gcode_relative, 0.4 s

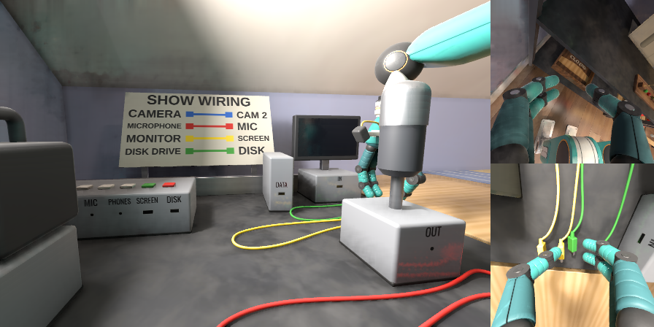R 475 -433 827, 4 -3 -100, 100 0 4, 32, tips 0 -25 146, 12 24 147, -12 24 147. L 237 236 547, 68 -18 -72, 23 -87 44, 40, tips 0 29 145, 12 -28 146, -12 -28 146. Base. Camera 178 -32 938, 93 -35 -12, -35 -94 0

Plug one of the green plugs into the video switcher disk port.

T1 G91 G1 X-1.0 Y3.3 Z-17.4 A1.5 B-0.9 C-2.5 S3.7
T1 M100 (thumb) 0.0 13.7 -5.0
T1 M100 (index) 0.0 -10.6 -3.4
T1 M100 (middle) 0.0 -10.1 -3.4
T2 G91 G1 X0.0 Y0.0 Z0.0 A0.0 B0.0 C0.0 S39.8
